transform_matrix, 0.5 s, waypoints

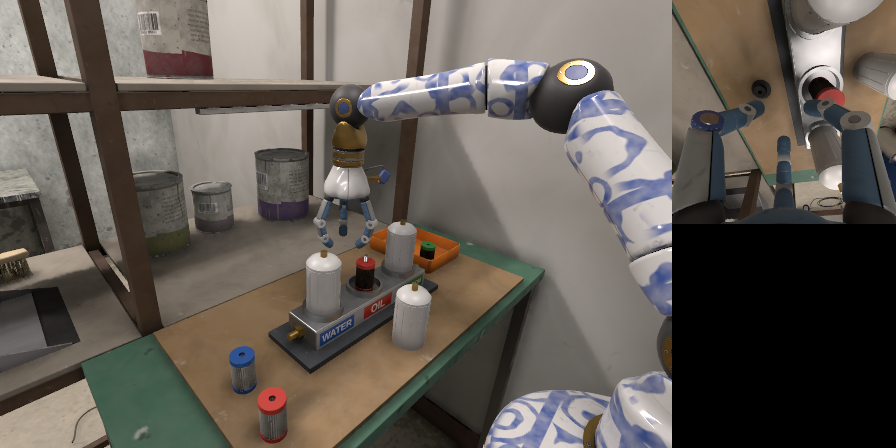R 592 -44 158, 1 1 -100, -72 70 0, 52, tips 0 -34 147, 30 17 147, -29 17 147. Base. Camera 151 445 460, 64 -67 -38, -72 -70 3
matrix: -0.697 -0.717 0.007 0.592 -0.717 0.697 0.006 -0.044 -0.009 -0.001 -1.000 0.158; gripper: 0.052; thumb: 0.000 -0.034 0.147; index: 0.030 0.017 0.147; middle: -0.029 0.017 0.147
base: 0.000 0.000 0.000

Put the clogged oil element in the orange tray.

matrix: -0.737 -0.676 -0.001 0.531 -0.676 0.737 0.006 -0.041 -0.004 0.005 -1.000 0.164
